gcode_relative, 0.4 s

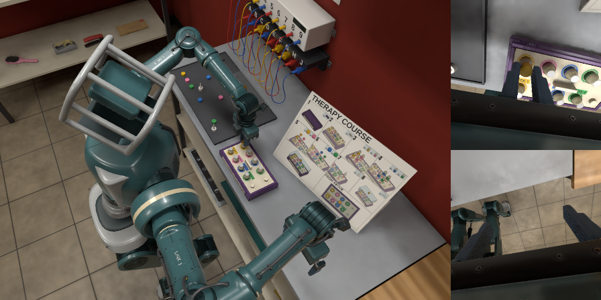R 321 -452 1048, 0 0 -100, 0 -100 0, 110. L 427 31 876, 0 0 -100, 2 -100 0, 19. Base. Camera 20 -622 1937, 25 50 -83, 89 -45 0

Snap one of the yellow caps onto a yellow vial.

T2 G91 G1 X-0.6 Y0.4 Z-16.4 A0.0 B0.0 C0.0 S9.1
